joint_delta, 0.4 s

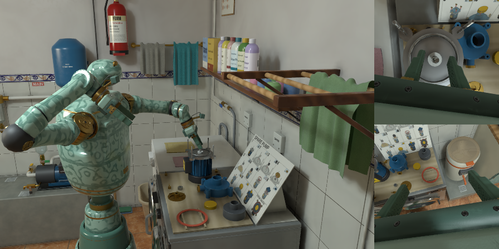R joints 45 100 19 141 -100 100 7, 313 -302 477, 73 15 -67, 28 -95 10, 110. L joints 78 47 -71 122 94 -118 -64, 488 202 209, 47 7 -88, 14 -99 -1, 42. Torso joints 373. Base. Camera 767 -1378 797, -21 94 -28, 98 21 0

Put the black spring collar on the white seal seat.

R499501501500501499501500 L673483438352846408663500 B500500500
